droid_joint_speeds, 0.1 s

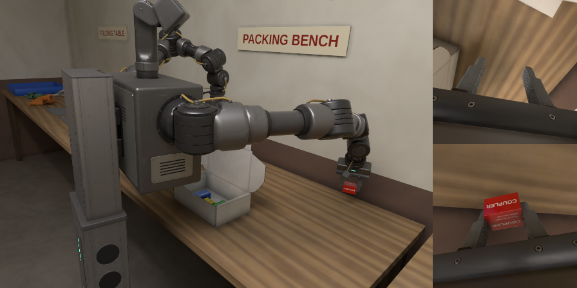R joints 92 16 -118 47 -48 18 98, 761 -229 76, 32 20 -93, -54 84 -1, 47. L joints 127 37 -121 120 -70 22 97, 459 272 232, 0 0 -100, 95 32 0, 59. Torso joints 689. Base. Camera -257 -848 583, 51 80 -32, 85 -53 4

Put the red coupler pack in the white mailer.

[0.01, 0.00, 0.00, -0.01, 0.00, 0.01, -0.01, 0.61, 0.01, 0.01, 0.00, 0.01, 0.00, 0.00, 0.01, 0.47, 0.000, 0.000, 0.000, 0.00]
